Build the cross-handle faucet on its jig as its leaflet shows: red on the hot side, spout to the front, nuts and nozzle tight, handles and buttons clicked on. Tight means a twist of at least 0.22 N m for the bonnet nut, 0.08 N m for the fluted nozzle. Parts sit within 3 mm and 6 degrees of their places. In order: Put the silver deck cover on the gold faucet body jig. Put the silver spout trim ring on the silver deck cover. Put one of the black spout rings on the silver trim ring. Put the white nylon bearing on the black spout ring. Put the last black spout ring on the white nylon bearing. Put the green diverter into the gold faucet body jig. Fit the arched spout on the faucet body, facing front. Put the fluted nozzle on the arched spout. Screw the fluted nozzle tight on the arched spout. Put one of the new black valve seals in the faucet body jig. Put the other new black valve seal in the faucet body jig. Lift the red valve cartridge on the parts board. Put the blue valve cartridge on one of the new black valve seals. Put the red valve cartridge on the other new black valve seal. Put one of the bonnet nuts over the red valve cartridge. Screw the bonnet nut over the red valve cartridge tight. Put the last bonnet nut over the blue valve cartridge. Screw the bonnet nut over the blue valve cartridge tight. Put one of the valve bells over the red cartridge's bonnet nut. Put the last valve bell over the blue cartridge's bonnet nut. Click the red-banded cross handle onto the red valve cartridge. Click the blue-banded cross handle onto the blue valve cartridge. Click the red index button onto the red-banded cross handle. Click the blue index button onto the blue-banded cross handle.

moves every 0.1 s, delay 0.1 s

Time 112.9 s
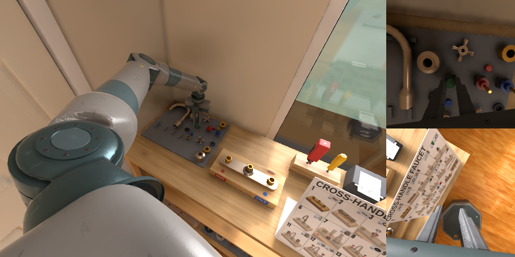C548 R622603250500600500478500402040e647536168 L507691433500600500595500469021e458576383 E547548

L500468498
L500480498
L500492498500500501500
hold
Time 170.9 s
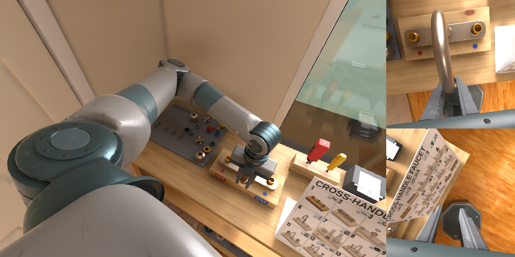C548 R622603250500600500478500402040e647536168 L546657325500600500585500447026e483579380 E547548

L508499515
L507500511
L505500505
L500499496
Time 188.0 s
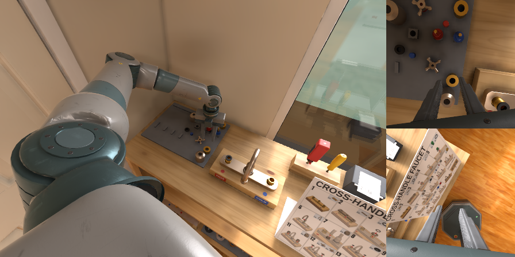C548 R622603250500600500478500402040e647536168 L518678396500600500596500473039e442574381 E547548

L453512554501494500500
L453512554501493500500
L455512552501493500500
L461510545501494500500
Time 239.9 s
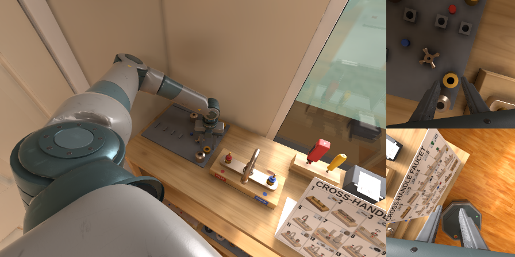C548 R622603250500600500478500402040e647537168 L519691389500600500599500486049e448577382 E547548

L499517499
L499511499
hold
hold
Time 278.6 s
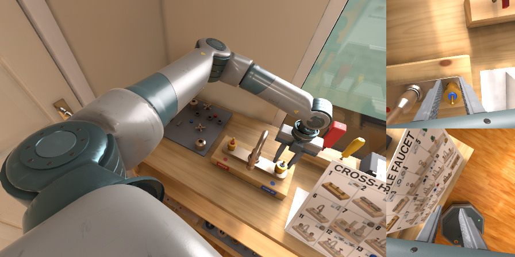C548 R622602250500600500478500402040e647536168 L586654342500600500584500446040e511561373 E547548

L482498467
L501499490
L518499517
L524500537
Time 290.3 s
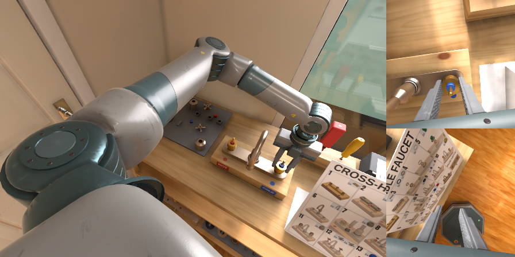C548 R622602250500600500478500402040e647536168 L585654339500600500584500446038e511561374 E547548

hold
hold
hold
hold
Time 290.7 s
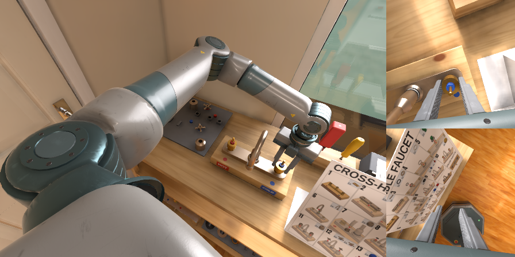C548 R622602250500600501478501402040e647536168 L584654339501600500572500430038e511560374 E547548

hold
L498499501500501500514
hold
L498499500500501500497
hold
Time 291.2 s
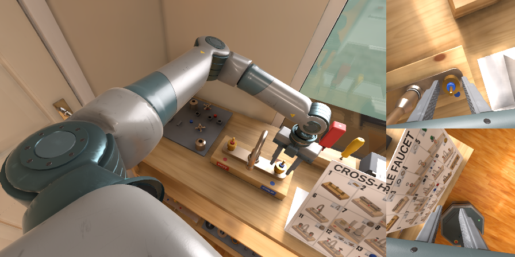C548 R622602250500600500478501402040e647536169 L584654339501600500571500430052e511560374 E547548

hold
hold
hold
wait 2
L499488500
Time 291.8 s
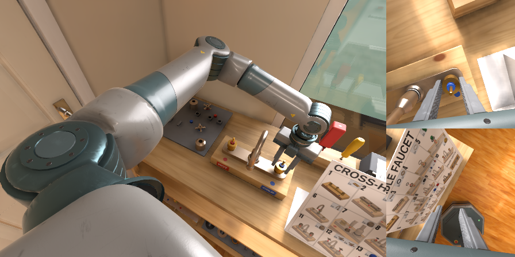C548 R622602250500600500478500402040e647536168 L584654339501600500571500429040e511560374 E547548

L499476500
L499461500
L498454502
L498459513
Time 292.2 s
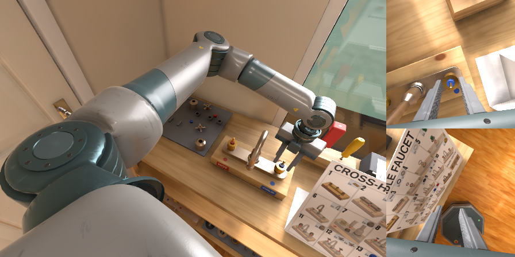C548 R622602250500600500478500402040e647536168 L584646339501600500571500429040e510557375 E547548

L497469527
L494482545
L488491558500499500500
L476497561e466496514
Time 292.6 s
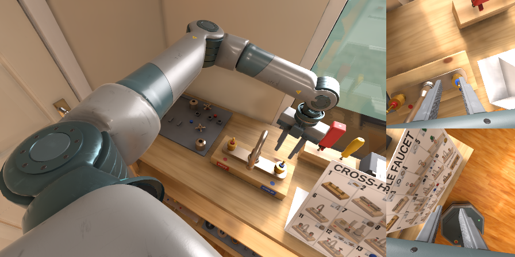C548 R622602250500600501478501402040e647536169 L584637345501600500570500429040e507551377 E547548

L462498557
L450499549500499500500
L441499542500499500521
L436499533
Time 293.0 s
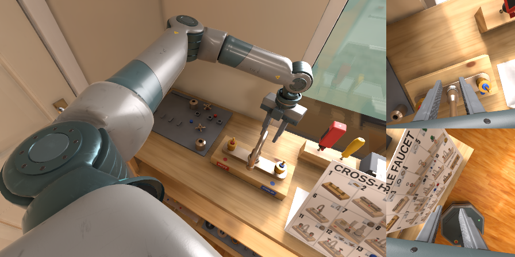C548 R622602250500600500478500402040e647536168 L573637365501600500571499430040e493550382 E547548

L432499525
L429499517
L428500512500499501500
L427504509e433500502
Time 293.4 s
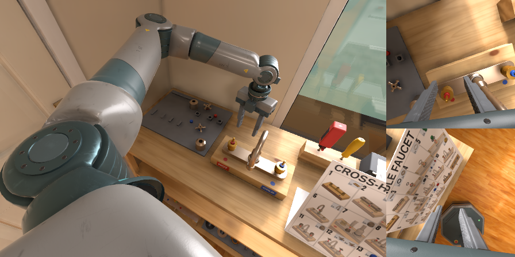C548 R622602250500600500478501402040e647536168 L552637373501600500572499430061e472550386 E547548

L429509508e435501498
L432520507500499500500
L437531506
L440540505
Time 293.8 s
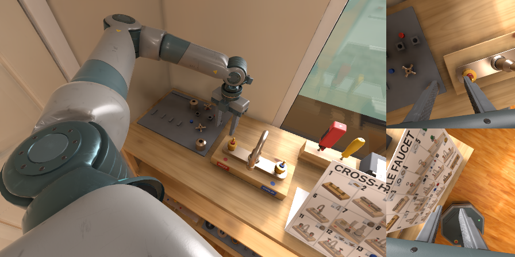C548 R622602250500600500478501402040e647536168 L531640376501600500572499431061e451550386 E547548

L445544505500499501500
L451542504
L460536503
L474523502
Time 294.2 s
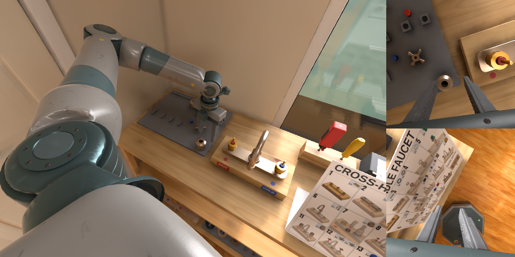C548 R622602250500600500478500402040e648536168 L514654378500600500573500432061e436555383 E547548

hold
L494504500
hold
hold
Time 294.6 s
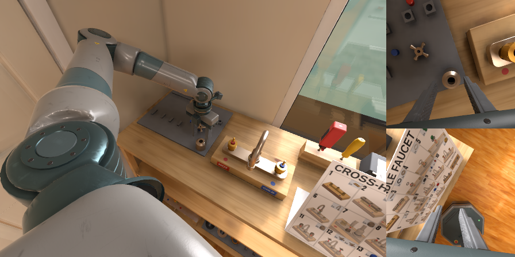C548 R622602250500600500478500402040e648536168 L510658379500600500573500432061e431557381 E547548

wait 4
L501498499
hold
hold
hold
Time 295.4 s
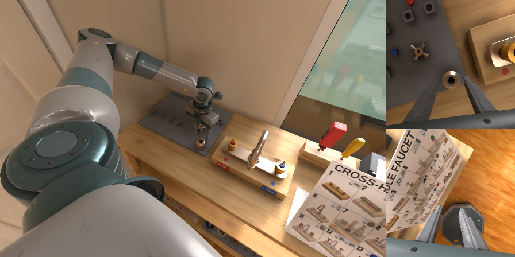C548 R622602250500600500478500402040e647536168 L510658379500600500573500432061e431557381 E547548

hold
L500510498
L500521497
L500529497e512509503
L500529498
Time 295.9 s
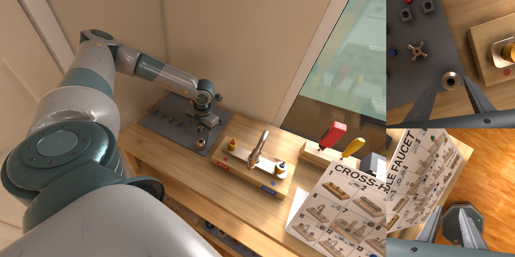C548 R622602250500600500478500402040e648536168 L510662378500600500573500432061e432558382 E547548

L500522500
L499514499
L500507499
hold
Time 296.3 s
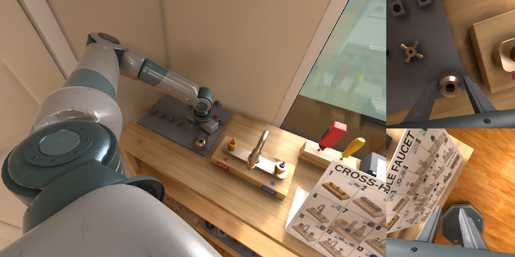C548 R622602250500600500478500402040e647536168 L510668378500600500573500432061e435561382 E547548

hold
L499499500500500500492
hold
hold
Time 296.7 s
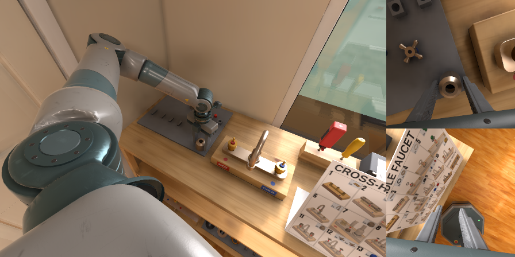C548 R622602250500600500478500402040e647536168 L510669378500600500573500432053e435561382 E547548

hold
L500499499500500500487
hold
L500496499
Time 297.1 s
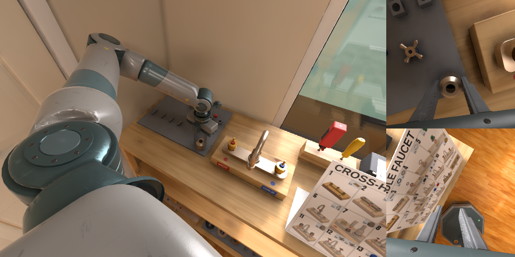C548 R622602250500600500478500402040e647536168 L510669378500600500573500432049e435561382 E547548

L500482499
L499468499
L499468499
hold
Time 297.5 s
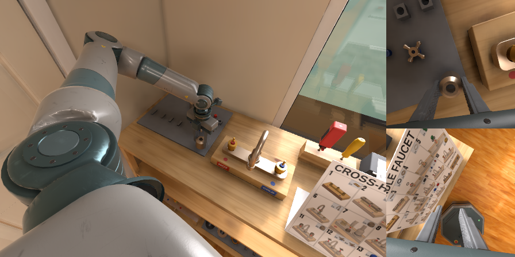C548 R622602250500600500478500402040e647536168 L510664378500600500573500432049e434560382 E547548

hold
L500497499
hold
hold
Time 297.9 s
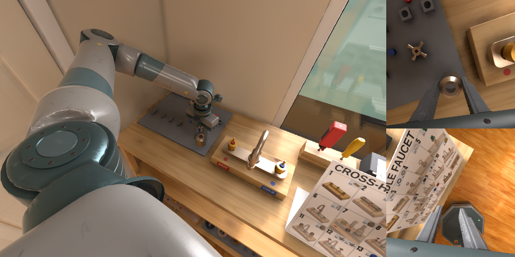C548 R622602250500600500478500402040e647536168 L510661378500600500573500432049e432558382 E547548

L509487496
L519475492
L532460488
L539452485e532483509
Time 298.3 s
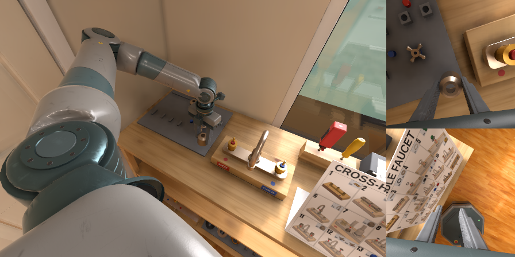C548 R622602250500600500478500402040e648536168 L512658378500600500573500432049e434557382 E547548

L543447483e537479510
L545446482
L548451481
L550460480
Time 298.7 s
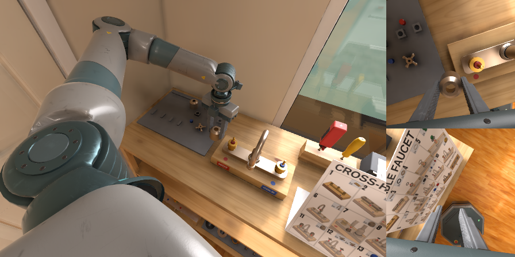C548 R622601250500600500478500402040e647535168 L526640372500600500573500432049e443551385 E547548

L547483482
L540506484
L526524489
L513529494
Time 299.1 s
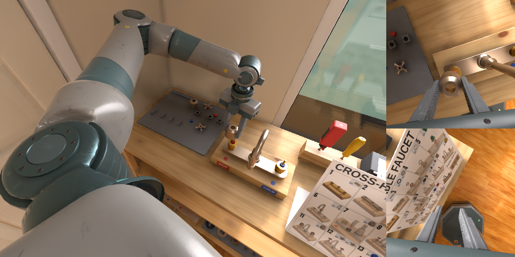C548 R622601250500600500478500402040e647535168 L540635367499600500573500432049e458547386 E547548

L504522498
L500513499
hold
hold
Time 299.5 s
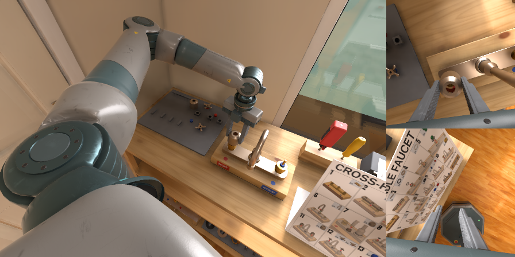C548 R622601250500600500478500402040e647535168 L543642366500600500573500432049e463552386 E547548

hold
hold
L498500499500501499500
L498501499
L498506499
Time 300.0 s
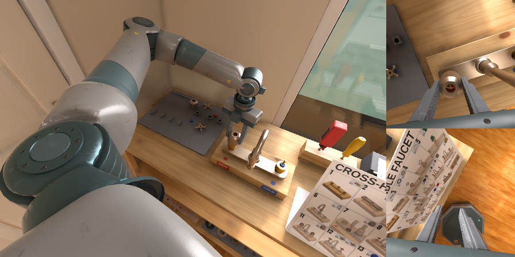C548 R622601250500600500478500402040e647535168 L543643366500600500573500431049e463552386 E547548

L499510499
L499517499
L499521499
L499523499
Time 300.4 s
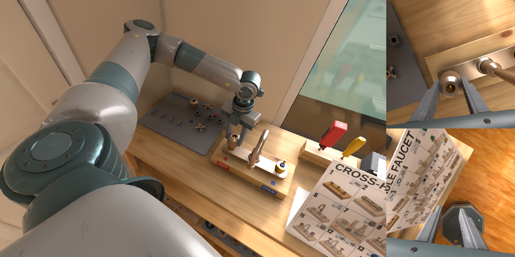C548 R622601250500600500478500402040e647535168 L542646366501600500572499431049e463554386 E547548

L499521499
L500516500
L499510500
hold
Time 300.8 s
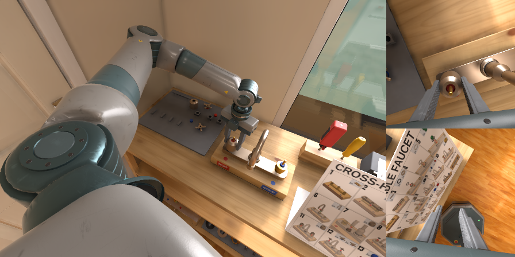C548 R622601250500600500478500402040e647535168 L542653366501600500572499431049e464557386 E547548

L499501499
hold
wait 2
L499500499500500500515
L499500499500500500511
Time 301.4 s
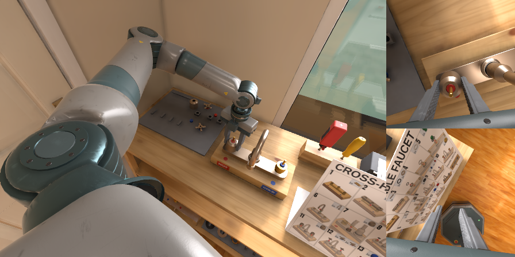C548 R622601250500600500478500402040e647535168 L542654366501600500572499431049e464558386 E547548

hold
hold
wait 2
L500486499
L500473499
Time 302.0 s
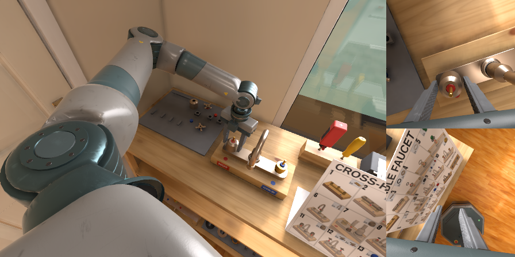C548 R622601250500600500478500402040e647535168 L542654366501600500572500431060e464558386 E547548

L500456500
L498449501e494474501
L493455512500497500500
L487467524500495500500
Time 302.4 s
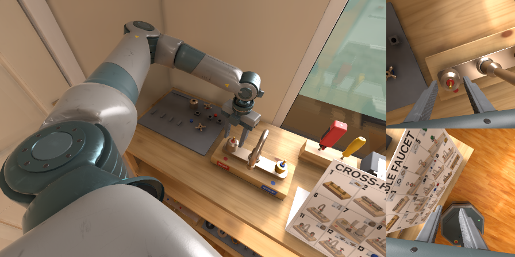C548 R622601250500600500478500402040e647535168 L542646366501600500572499431060e462553386 E547548

L479484541500491500500
L473497554500488500500
L469507561500487500500
L467514564500486500500
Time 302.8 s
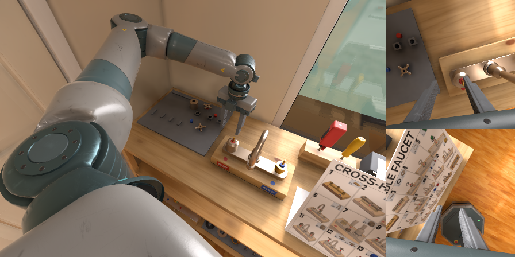C548 R622601250500600500478500402040e647535168 L538636376501600500577499437060e454550386 E547548

L467516564501486500500e477505497
L467518565501486500504
L467518564501487500500
L467518565501487500500
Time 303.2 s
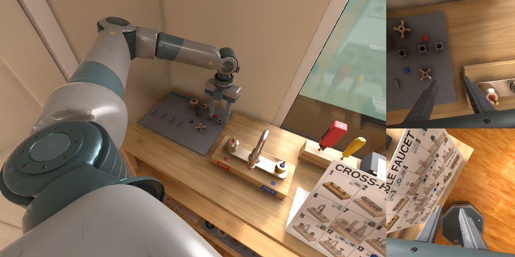C548 R622601250500600500478500402040e647535168 L528641396501600500586499449063e446551385 E547548

L467518564501487500497
L467517564501486500500
L467518564501486500500
L468517564501486500500e512511502
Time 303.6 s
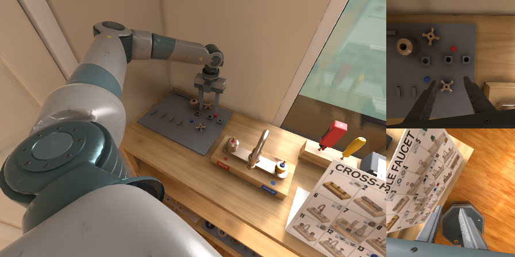C548 R622601250500600500478500402040e647535168 L518647417501600499592499462061e443554384 E547548

L468518564501486501500e519510502
L469517563501487501500
L472516556502488500500
L476514547502490500500
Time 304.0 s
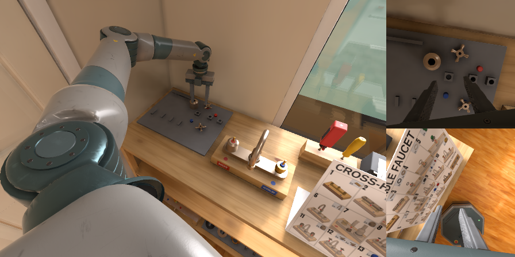C548 R622601250500600500478500402040e647535168 L508653437500600499597499476061e447558385 E547548

L484509530
hold
L498501505
hold
